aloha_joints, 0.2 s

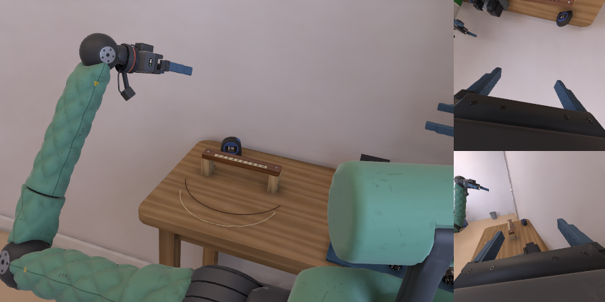R joints 71 43 -50 101 -60 39 -42, 843 -73 312, 27 96 -7, 96 -26 12, 110. L joints 25 65 28 111 -82 78 6, 634 598 383, 79 -51 -34, 44 86 -25, 110. Torso joints 469. Camera -387 105 780, 83 27 -49, 34 -94 7
[0.428, 1.141, 0.491, 1.945, -1.434, 1.363, 0.109, 1.00, 1.232, 0.757, -0.872, 1.766, -1.053, 0.688, -0.725, 1.00, 0.469]

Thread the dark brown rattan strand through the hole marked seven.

[0.434, 1.189, 0.400, 1.994, -1.420, 1.407, 0.105, 1.00, 1.234, 0.757, -0.873, 1.765, -1.053, 0.688, -0.723, 1.00, 0.468]
